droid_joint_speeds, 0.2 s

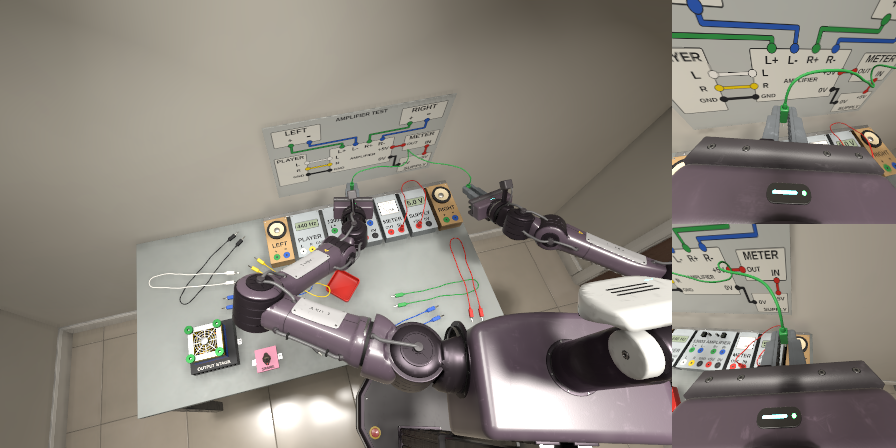R joints 54 44 -78 109 -9 -44 -103, 601 -33 1091, 80 35 -48, 40 -92 0, 11. L joints 82 74 -122 112 23 -38 -95, 600 321 1089, 94 3 -35, 3 -100 0, 11. Torso joints 873. Base. Camera -19 360 2067, 45 1 -89, 2 -100 0

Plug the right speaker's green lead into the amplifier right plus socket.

[0.04, -0.18, 0.01, -0.29, -0.02, 0.11, -0.02, 1.00, 0.00, -0.07, 0.04, -0.11, -0.09, 0.03, 0.09, 1.00, 0.000, 0.000, 0.000, 0.00]
